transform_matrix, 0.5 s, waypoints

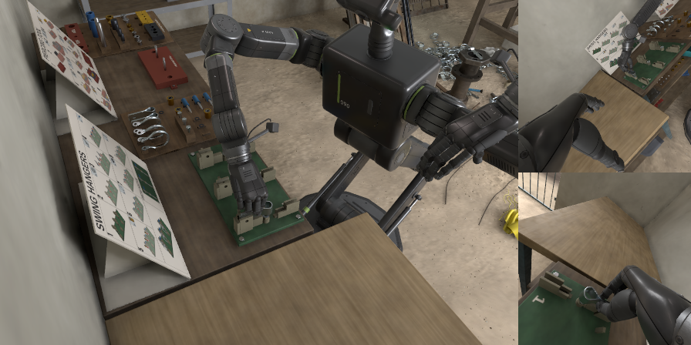R 548 58 62, -2 6 -100, 31 95 5, 0, tips 15 36 125, 17 52 126, 6 45 64, -10 42 57, -22 41 52. L 327 367 311, 0 0 -100, -87 49 0, 96, tips 15 12 123, 21 -106 124, 4 -106 125, -13 -107 122, -28 -104 102. Base. Camera 999 546 861, -48 -52 -71, -75 67 2
right matrix: -0.951 0.310 -0.017 0.548 0.309 0.949 0.059 0.058 0.035 0.051 -0.998 0.062; gripper: 0.000; thumb: 0.015 0.036 0.125; index: 0.017 0.052 0.126; middle: 0.006 0.045 0.064; ring: -0.010 0.042 0.057; little: -0.022 0.041 0.052
left matrix: -0.490 -0.872 -0.003 0.327 -0.872 0.490 0.001 0.367 0.001 0.003 -1.000 0.311; gripper: 0.096; thumb: 0.015 0.012 0.123; index: 0.021 -0.106 0.124; middle: 0.004 -0.106 0.125; ring: -0.013 -0.107 0.122; little: -0.028 -0.104 0.102
base: 0.000 0.000 0.000

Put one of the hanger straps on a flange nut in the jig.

right matrix: -0.950 0.312 -0.028 0.552 0.310 0.949 0.060 0.057 0.045 0.048 -0.998 0.055; thumb: 0.017 0.047 0.121; index: 0.017 0.047 0.124; ring: -0.011 0.043 0.057; little: -0.021 0.040 0.053
left matrix: -0.490 -0.872 -0.003 0.326 -0.872 0.490 0.001 0.367 0.000 0.003 -1.000 0.311
